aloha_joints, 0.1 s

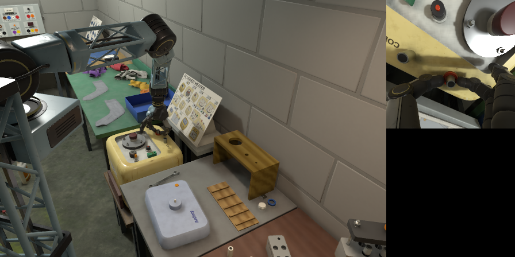R joints 29 86 34 71 -58 40 -49, 814 -151 31, 1 6 -100, 28 96 6, 26, tips 0 -26 159, 30 94 176, 0 23 159, -30 95 176. Torso joints 823. Camera -455 -644 878, 83 19 -52, 23 -97 0
[0.512, 1.500, 0.598, 1.244, -1.019, 0.690, -0.856, 0.17, 0.000, -0.026, 0.159, 0.030, 0.094, 0.176, 0.000, 0.023, 0.159, -0.030, 0.095, 0.176, 0.823]

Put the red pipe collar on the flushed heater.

[0.504, 1.498, 0.592, 1.242, -1.021, 0.697, -0.849, 0.17, 0.000, -0.027, 0.159, 0.030, 0.095, 0.176, 0.000, 0.024, 0.159, -0.030, 0.094, 0.177, 0.822]
